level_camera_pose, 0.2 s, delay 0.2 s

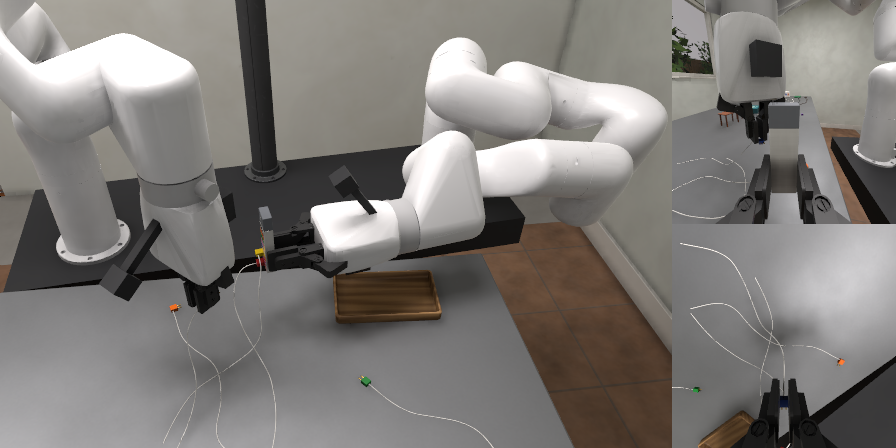R -161 494 493, 1 100 0, -79 1 61, 8. L -68 501 572, -95 0 -30, -30 0 95, 24. Camera 1420, 0 62 78, 100 0 0
R460624373501600500421501561008 L483625393405500470470500595024

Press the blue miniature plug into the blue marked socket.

R459619380501600500444500583006 L483625393405500470470500595000
